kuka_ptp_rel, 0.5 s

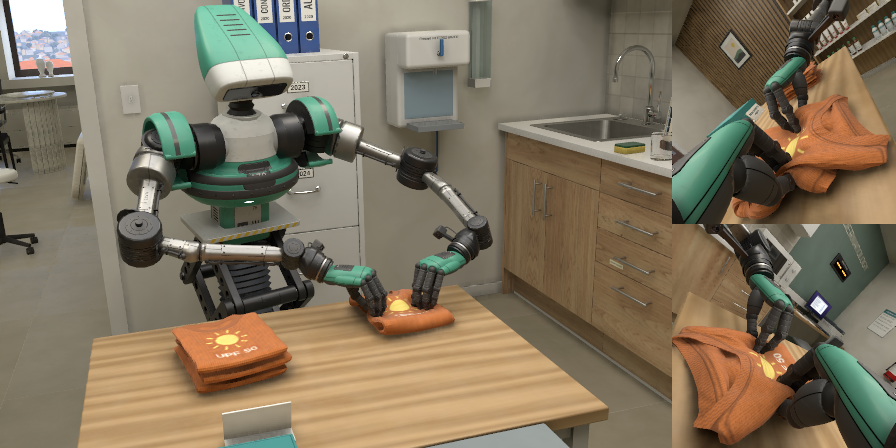R joints 64 32 -82 98 -163 27 -131, 547 73 25, 32 33 -89, 63 63 46, 3, tips 15 36 125, 23 54 127, 3 53 127, -13 49 122, -27 49 109. L joints 70 46 -77 61 145 -64 -95, 567 174 23, 4 -45 -89, -11 88 -45, 3, tips 16 -35 125, 22 -53 126, 3 -52 127, -13 -49 123, -27 -49 110. Torso joints 229. Base. Camera 1730 -707 641, -83 48 -28, 51 86 -4

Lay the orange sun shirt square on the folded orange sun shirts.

R: PTP_REL {A1 2.23, A2 1.26, A3 -0.10, A4 2.63, A5 2.47, A6 1.77, A7 -0.37}
R: GRIP(0.0)
L: PTP_REL {A1 1.26, A2 1.87, A3 0.59, A4 3.19, A5 -0.79, A6 0.16, A7 2.73}
L: GRIP(0.0)
